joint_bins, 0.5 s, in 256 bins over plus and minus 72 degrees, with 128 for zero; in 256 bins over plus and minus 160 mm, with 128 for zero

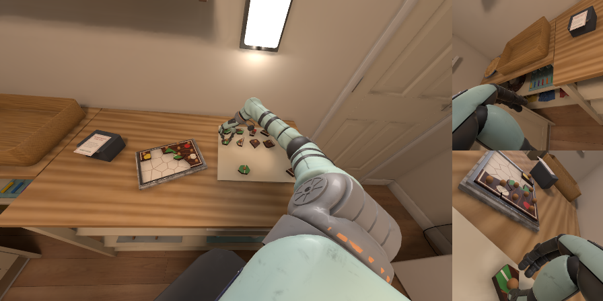R joints 30 60 -8 63 115 -83 -37, 521 -485 49, 0 0 -100, 71 70 0, 25, tips 13 20 104, 20 58 105, 6 58 105. L joints -51 93 72 125 111 -77 52, 375 417 302, 0 0 -100, -100 0 0, 81, tips 13 10 103, 18 -89 104, 3 -90 105. Torso joints 233. Base. Head -42 42. Camera 125 -57 577, 46 -50 -73, -67 -74 9

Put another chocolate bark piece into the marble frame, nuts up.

128 125 128 124 126 130 124 79 128 128 128 128 128 128 128 128 128 128 128 128 128 128 128 128 255 128 128 128 128 128 128 128 128 128 128 128 128 128 128 128
